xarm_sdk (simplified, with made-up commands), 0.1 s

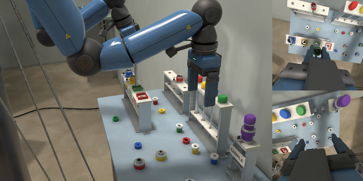R 519 -276 248, 0 0 -100, 0 -100 0, 94. L 413 54 275, 30 0 -95, 0 -100 0, 29. Base. Camera 191 -887 584, 20 88 -43, 97 -24 -4
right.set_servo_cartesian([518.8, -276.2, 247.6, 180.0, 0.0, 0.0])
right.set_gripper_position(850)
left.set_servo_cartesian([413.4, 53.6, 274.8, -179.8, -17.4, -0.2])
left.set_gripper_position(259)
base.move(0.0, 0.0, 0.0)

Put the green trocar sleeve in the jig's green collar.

left.set_servo_cartesian([413.6, 53.5, 272.9, -179.8, -17.5, -0.2])
left.set_gripper_position(0)
base.move(0.1, 0.1, 0.0)
